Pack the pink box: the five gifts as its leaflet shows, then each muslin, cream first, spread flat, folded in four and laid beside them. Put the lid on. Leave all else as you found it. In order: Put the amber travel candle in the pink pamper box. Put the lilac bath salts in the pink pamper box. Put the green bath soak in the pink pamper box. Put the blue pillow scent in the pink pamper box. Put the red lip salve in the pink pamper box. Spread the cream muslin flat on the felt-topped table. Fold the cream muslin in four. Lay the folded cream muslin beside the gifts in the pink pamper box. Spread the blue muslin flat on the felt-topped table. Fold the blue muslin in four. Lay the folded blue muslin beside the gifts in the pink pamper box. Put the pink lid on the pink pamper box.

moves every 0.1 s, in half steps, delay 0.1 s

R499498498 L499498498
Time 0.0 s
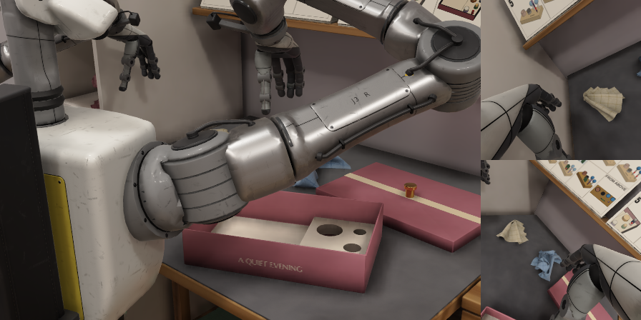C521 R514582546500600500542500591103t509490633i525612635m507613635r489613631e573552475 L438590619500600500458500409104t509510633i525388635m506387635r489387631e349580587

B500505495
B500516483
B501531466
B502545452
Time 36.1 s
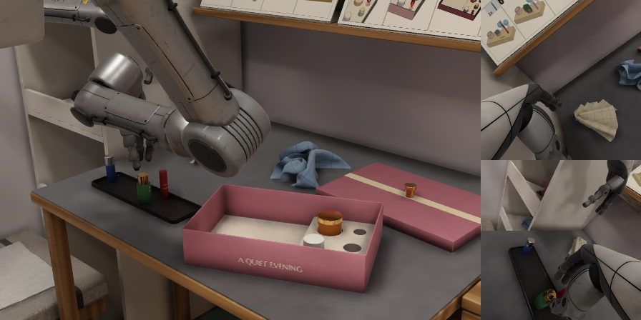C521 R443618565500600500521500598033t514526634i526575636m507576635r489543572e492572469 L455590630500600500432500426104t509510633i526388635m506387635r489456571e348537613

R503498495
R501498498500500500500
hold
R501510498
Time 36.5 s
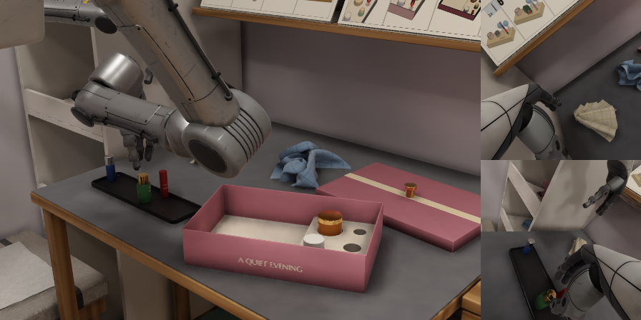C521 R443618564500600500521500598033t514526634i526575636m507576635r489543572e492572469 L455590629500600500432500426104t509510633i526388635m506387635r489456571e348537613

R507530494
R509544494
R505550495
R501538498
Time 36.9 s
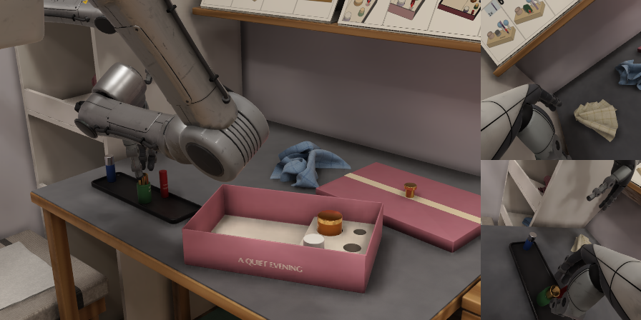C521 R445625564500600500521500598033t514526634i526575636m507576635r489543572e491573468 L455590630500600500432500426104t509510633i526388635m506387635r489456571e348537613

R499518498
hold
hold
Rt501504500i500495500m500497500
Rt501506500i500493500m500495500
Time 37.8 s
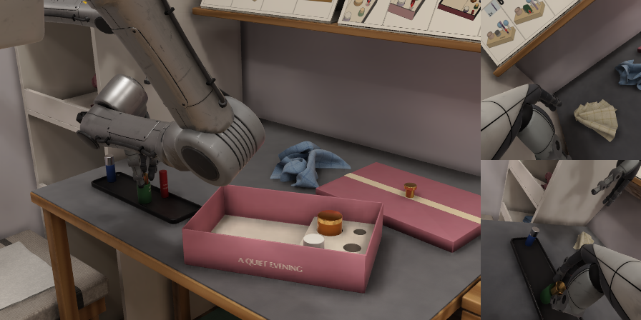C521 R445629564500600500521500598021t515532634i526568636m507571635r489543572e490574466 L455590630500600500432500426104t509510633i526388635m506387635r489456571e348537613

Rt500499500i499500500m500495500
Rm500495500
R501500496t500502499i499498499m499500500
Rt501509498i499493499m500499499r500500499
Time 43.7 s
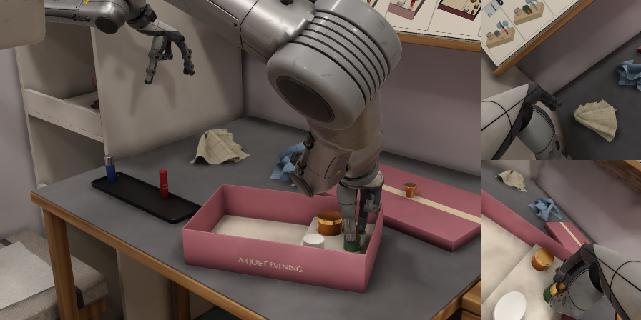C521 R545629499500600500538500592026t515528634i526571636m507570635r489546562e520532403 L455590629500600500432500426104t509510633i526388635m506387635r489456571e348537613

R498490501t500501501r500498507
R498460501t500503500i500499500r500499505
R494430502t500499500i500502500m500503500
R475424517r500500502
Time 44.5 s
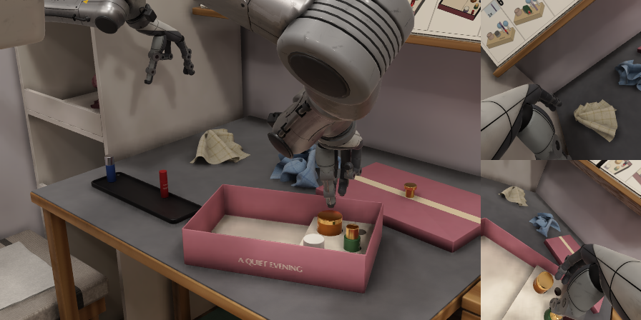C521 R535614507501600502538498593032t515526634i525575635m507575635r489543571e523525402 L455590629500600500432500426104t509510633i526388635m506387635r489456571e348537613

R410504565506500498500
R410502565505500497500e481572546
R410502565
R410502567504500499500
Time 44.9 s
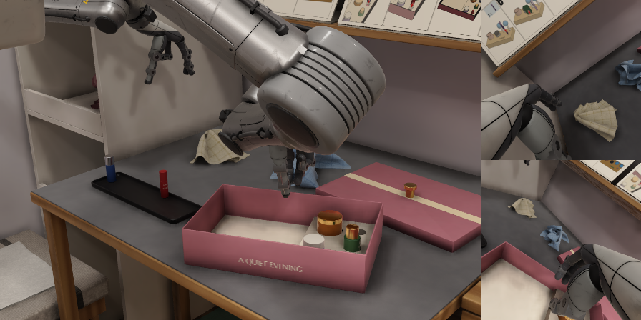C521 R516615521503600505538494592032t515526634i525575635m507575635r489543571e518541409 L455590629500600500432500426104t509510633i526388635m506387635r489456571e348537613

R410504565506500498500
R411504563506500498500
R411504563506500498500e462564566
R410502565505500497500
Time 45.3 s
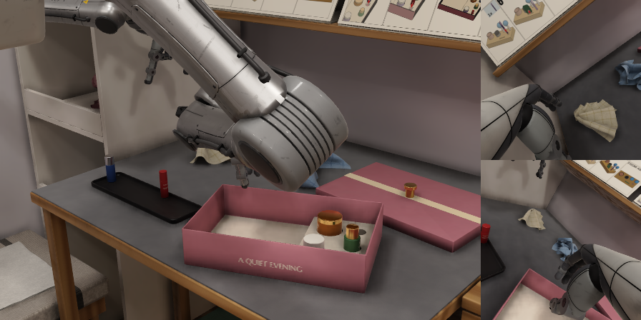C521 R498616535503600509538491592032t515526634i525575635m507575635r489543571e511556420 L455590629500600500432500426104t509510633i526388635m506387635r489456571e348537613

R412502565505498497500
R412502565506498498500
R412504565506500498500e449548573
R412502565506500498500e448542578
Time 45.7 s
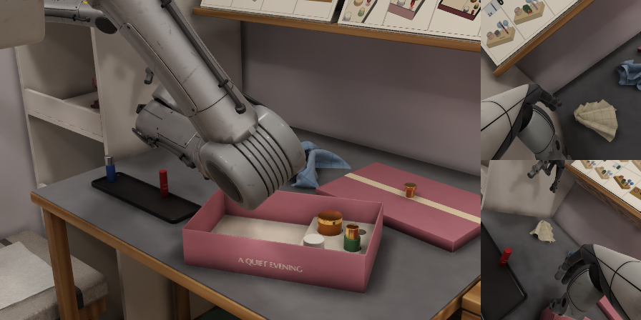C521 R479617549505599512537487592032t515526634i525575635m507575635r489543571e501569434 L455590629500600500432500426104t509510633i526388635m506387635r489456571e348537613

R411502563506500498500e444538577
R411502563506500498500e439534574
R411502563505500497500e437528575
R411502563505500497500e435524575
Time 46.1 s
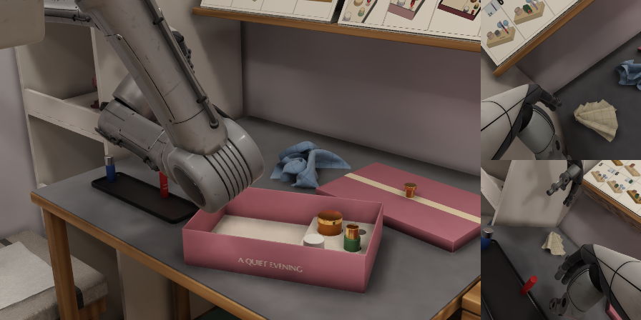C521 R461618563506599516537483591032t515526634i525575635m507575635r489543571e489577450 L455590629500600500432500426104t509510633i526388635m506387635r489456571e348537613

R411504563506500498500e435518573
R413504562506500498500e434512571
R413502562506498498500e434506571
R413502562506498498500e433502569
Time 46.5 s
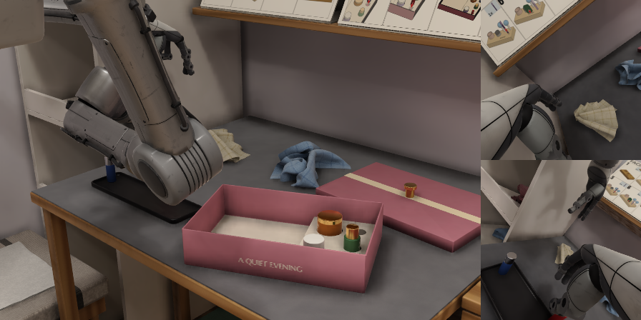C521 R443619576509598519537479590032t515526634i525575635m507575635r489543571e474581465 L455590630500600500432500426104t509510633i526388635m506387635r489456571e348537613

R413502562506500498500e432498570
R413500562506500498500e446486578
R416500557506500500500e470472589
R450498536e492476562
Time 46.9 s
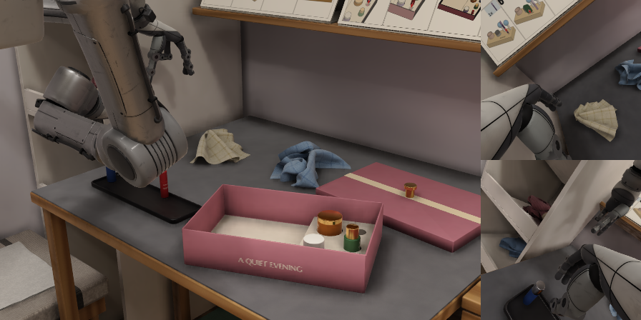C521 R424619590510597523537475590032t515526634i525575635m507575635r489543571e460580480 L455590630500600500432500426104t509510633i526388635m506387635r489456571e348537613

R485498512
hold
R502498493500498500500
hold
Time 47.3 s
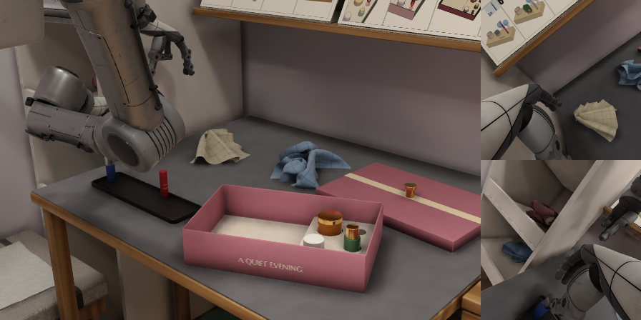C521 R420619594510597524537474589032t515526634i525575635m507575635r489543571e459577488 L455590630500600500432500426104t509510633i526388635m506387635r489456571e348538613

hold
hold
hold
hold
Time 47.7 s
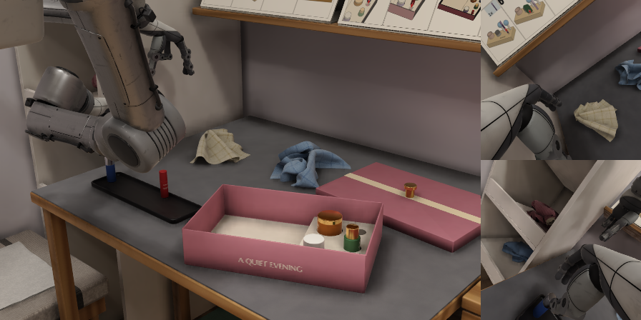C521 R420620594510597524536475590032t515526634i525575635m507575635r489543571e459577488 L455590630500600500432500426104t509510633i526388635m506387635r489456571e348537613

R503498495
hold
hold
hold
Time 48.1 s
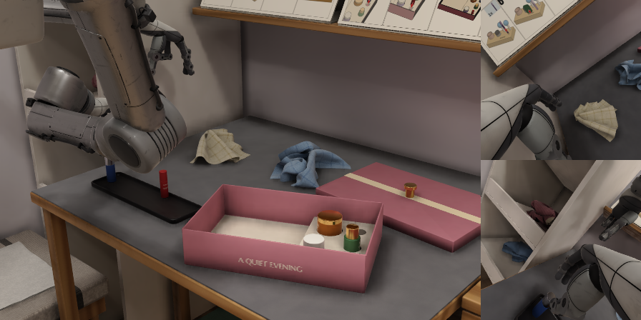C521 R420620593510597524536475590032t515526634i525575635m507575635r489543571e460577488 L455590629500600500432500426104t509510633i526388635m506387635r489456571e348537613

R503518497e512494507
R509538496e524488514
R509548496e525486518
R505546495e520486520
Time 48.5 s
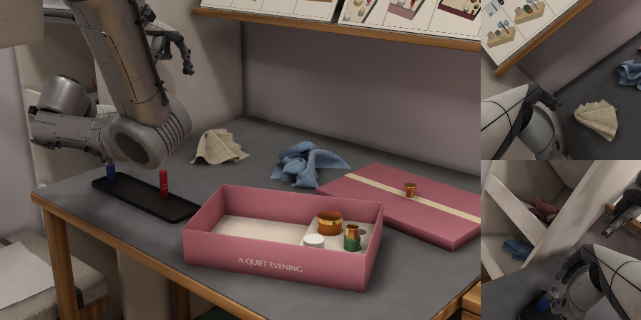C521 R421625593510597524536474590032t515526634i525575635m507575635r489543571e462576489 L455590630500600500432500426104t509510633i526388635m506387635r489456571e348537613

R503528495e510490516
R501508498
R499498498
Rt500502500m500499500
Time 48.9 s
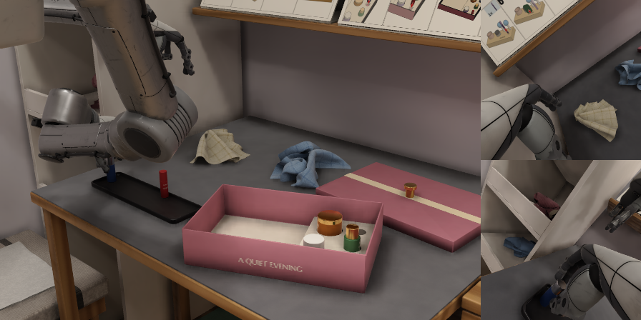C521 R421630593510597524536474590032t515526634i525575635m507575635r489543571e464575491 L455590630500600500432500426104t509510633i526388635m506387635r489456571e348537613

Rt501505500i500496500m500496500
Rt501505500
Rt501505500m500496500
Rt501504500i500496500m500496500
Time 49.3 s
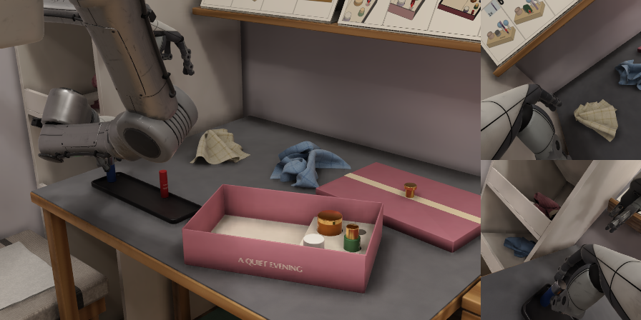C521 R421630593510597524536475590025t515531634i525571635m507572635r489543571e464575491 L455590630500600500432500426104t509510633i526388635m506387635r489456571e348537613

Ri500496500m500496500
Rt501504500i500496500m500496500
Ri500496500m500496500
Rt500499500i500501500m500496500
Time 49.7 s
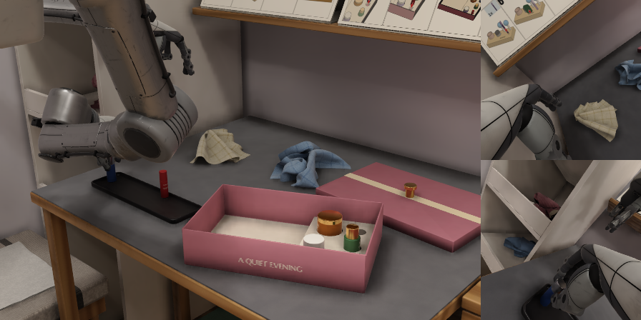C521 R421630593510597524536475590017t516534634i526568635m507567635r489543571e464575491 L455590630500600500432500426104t509510633i526388635m506387635r489456571e348537613

Rm500496500
Rm500496500
Rm500495500
Rm500495500
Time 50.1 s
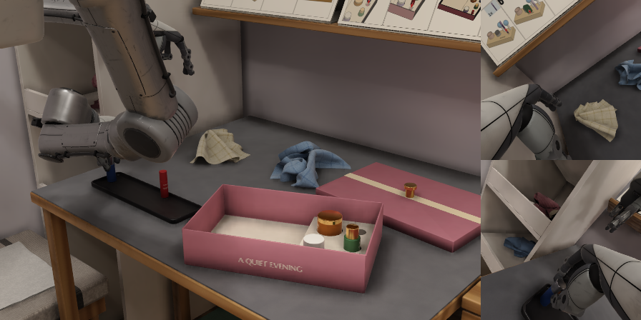C521 R421630593510597524536475590017t516532634i526569635m507563635r489543571e464575491 L455590630500600500432500426104t509510633i526388635m506387635r489456571e348537613

Rt500505499i500498500m500499499r500500499
Rt501508499i500497500m500499499r500500497
Ri500497499
R499490498t500505499i499496499r500500497
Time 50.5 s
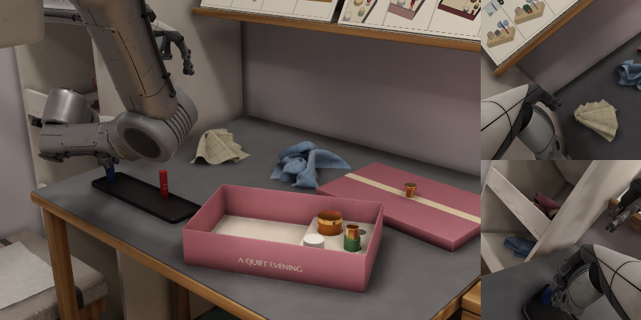C521 R421630593510597524536475590012t516535634i526569636m507560634r489543570e464575491 L455590630500600500432500426104t509510633i526388635m506387635r489456571e348537613

R499454498t500505499i499495499m499498500r500500497e529482523
R501416496t500505499r500500497e543474530
R508398492t500506498m500498499r500500497e541476520
R521402484t500508498i499494498r500501497e536484505
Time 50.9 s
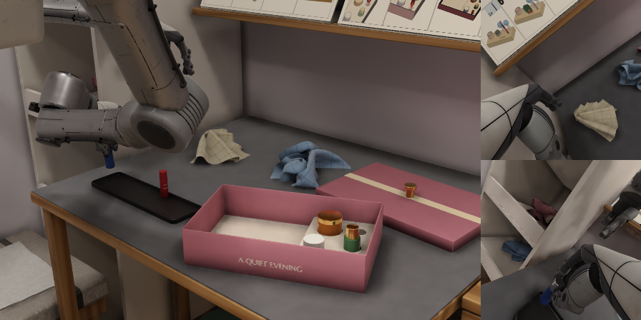C521 R422619593509597524536474590011t516536634i526568636m506558635r489543566e469572494 L455590630500600500432500426104t509510633i526388635m506387635r489456571e348538613

R549434466t500509497m500498499r500501497e555492481
R575468449t501510497i499493498e573496456
R592490441t501511497i499492498m500498499r500501498e581494437
R597496437t500511497m500498499r500501498e573498423
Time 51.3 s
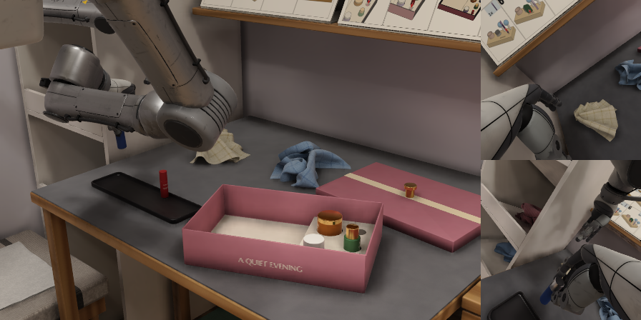C521 R433607585509597524536474590009t516537634i526568636m506557634r489544563e481570490 L455590630500600500432500426104t509510633i526388635m506387635r489456571e348538613

R595498438t500512496i499490497
R593500438t500512496i498490497r500501499
R594498440t500512497r500502499e570478421
R595500438t500511497e570470421
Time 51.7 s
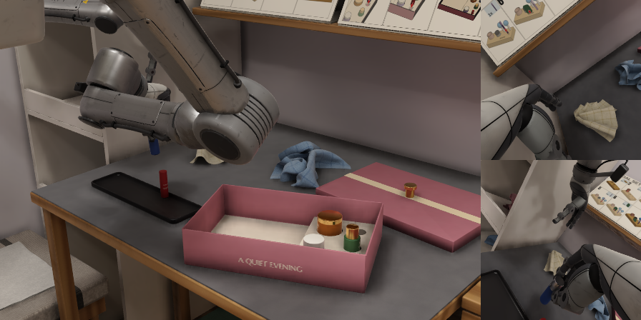C521 R453607573509597524536474590008t516538634i526568636m507555633r489546561e496569474 L455590629500600500432500426104t509510633i526388635m506387635r489456571e348537613

R595498438t500511497i498489497e568464420
R595498438t500511496e562460420
R593498438t500511496e557456419
R593500438t500511497m500500501e553452420
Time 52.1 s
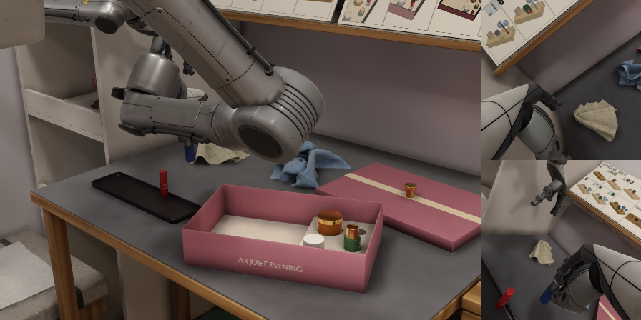C521 R473607561510597524536474590008t516537634i526568636m507555633r489547560e510562456 L455590630500600500432500426104t509510633i526388635m506387635r489456571e348537613

R593500438t500512497e547448421
R594498440t500512497e541444421
R593498438t500512496e535442422
R593500438t500512496e530440426
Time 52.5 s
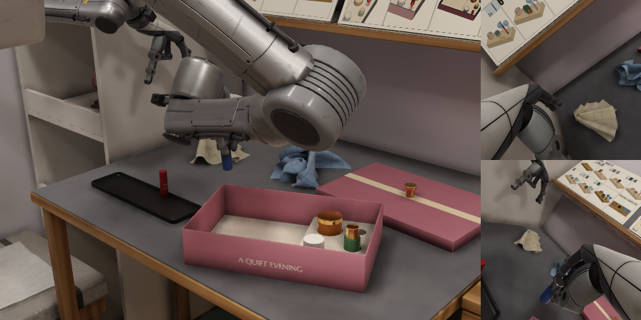C521 R493607549510597524536474590008t516537634i526568636m507555634r489547560e520551439 L455590629500600500432500426104t509510633i526388635m506387635r489456571e348537613

R593500438t500512496e525440429
R594498440t500512496e519442433
R591498439t500512496e512446437
R592498441t500512496e507448442
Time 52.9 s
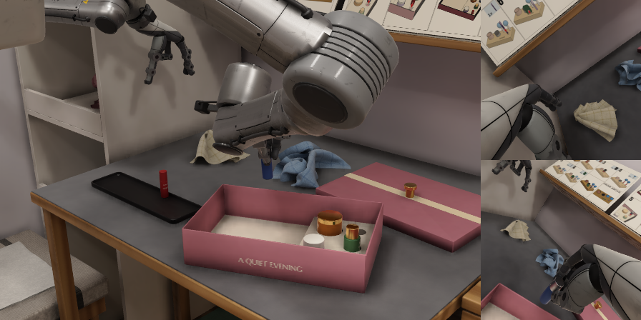C521 R513607536509597524536475590008t516537634i526568636m507555634r489547560e525539423 L455590629500600500432500426104t509510633i526388635m506387635r489456571e348537613

R593498438t500511497e505450447
R592498441502502499500t500511497e500458452
R594498440t499512496
R592500441t500512496m500501500
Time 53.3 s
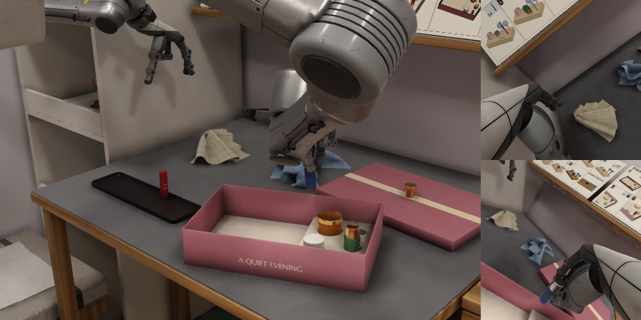C521 R533607524510597524537474589008t516537634i526568636m507555634r489547560e526528411 L455590629500600500432500426104t509510633i526388635m506387635r489456571e348537613

R584512443t499512496
R574526450t499512496
R546552469t499511496
R517568487t499511496
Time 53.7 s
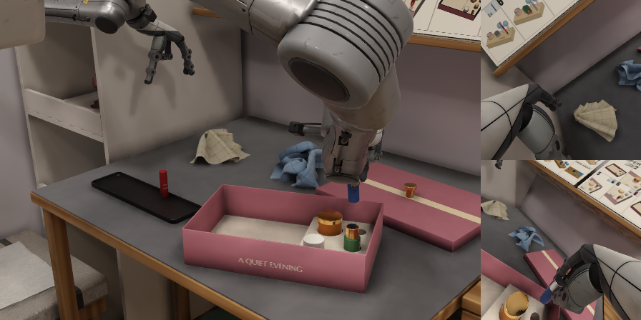C521 R550611513510597524537474589008t516537634i526568636m506556634r489547560e523527403 L455590629500600500432500426104t509510633i526388635m506387635r489456571e348537613

R499550498t499511496
Rt499512496
R496500501t499512496
R496498499t499512497
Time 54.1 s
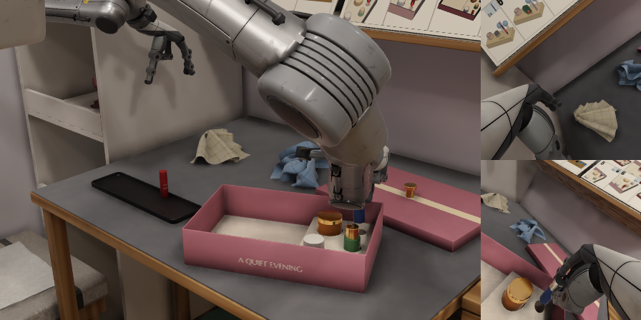C521 R551620512510597524537474589008t516537634i526568636m506556634r489547560e518536404 L455590629500600500432500426104t509510633i526388635m506387635r489456571e348537613

R498500499t499511497
R499510496t499511497
R498522494t499512496
R498528494t499512496
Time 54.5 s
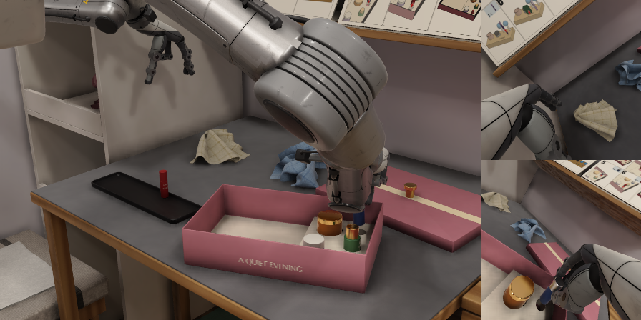C521 R551622512510597524537474589008t516537634i526568636m506556634r489547560e517538404 L455590629500600500432500426104t509510633i526388635m506387635r489456571e348537613

R498528499t499512496
R498530499t499511496
R498528499t499511496
R498518499t498511496
